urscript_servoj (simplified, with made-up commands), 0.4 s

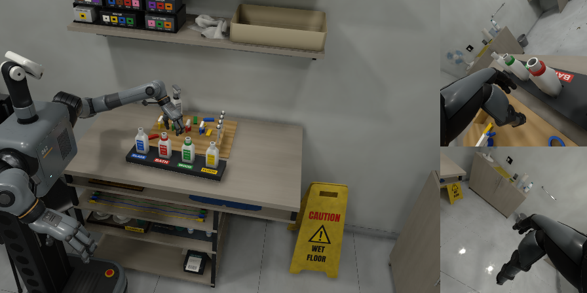R joints -32 78 67 135 92 -89 28, 391 -409 1210, 0 0 -100, 100 0 0, 96, tips 17 -13 122, 29 106 123, 6 107 125, -18 107 121. L joints -21 52 34 114 80 -78 -34, 418 511 960, 5 1 -100, -87 49 -3, 60, tips 17 -8 124, 27 -84 124, 6 -85 124, -13 -40 67. Torso joints 679. Base. Camera 858 -987 2051, -11 79 -61, 99 16 4
right: servoj([-0.5572, 1.3633, 1.1666, 2.3564, 1.6118, -1.5456, 0.4944])
right: rq_move(0)
right: set_thumb([0.017, -0.013, 0.122])
right: set_index([0.029, 0.106, 0.123])
right: set_middle([0.006, 0.107, 0.125])
right: set_ring([-0.018, 0.107, 0.121])
left: servoj([-0.3615, 0.9011, 0.5960, 1.9849, 1.4036, -1.3533, -0.5962])
left: rq_move(96)
left: set_thumb([0.017, -0.008, 0.124])
left: set_index([0.027, -0.084, 0.124])
left: set_middle([0.006, -0.085, 0.124])
left: set_ring([-0.013, -0.040, 0.067])
set_torso([0.679])
set_base([0.000, 0.000, 0.0000])

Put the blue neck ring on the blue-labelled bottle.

right: servoj([-0.5574, 1.3642, 1.1656, 2.3562, 1.6108, -1.5446, 0.4945])
left: servoj([-0.4997, 0.7850, 0.6378, 1.9110, 1.4404, -1.3396, -0.8496])
left: rq_move(95)
left: set_thumb([0.017, -0.009, 0.124])
set_base([0.000, 0.000, -0.0002])
